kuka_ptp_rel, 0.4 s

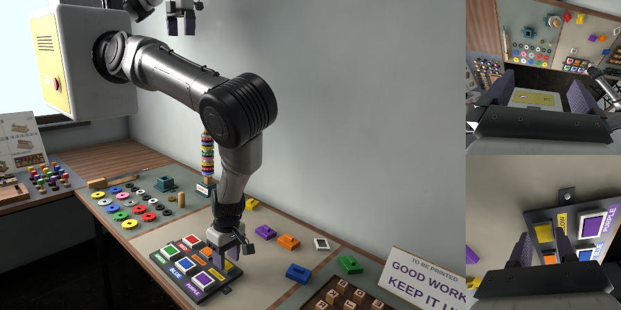R joints -19 83 -50 117 34 -39 148, 150 -458 45, 0 0 -100, -100 0 0, 42. L joints 120 18 -78 109 124 -99 97, 340 0 638, 0 0 -100, 0 -100 0, 94. Torso joints 439. Base. Camera -303 -949 583, 65 68 -34, 73 -69 2

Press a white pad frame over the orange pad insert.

R: PTP_REL {A1 5.62, A2 -7.08, A3 2.35, A4 4.77, A5 1.63, A6 -13.84, A7 -1.59}
R: GRIP(54.6)
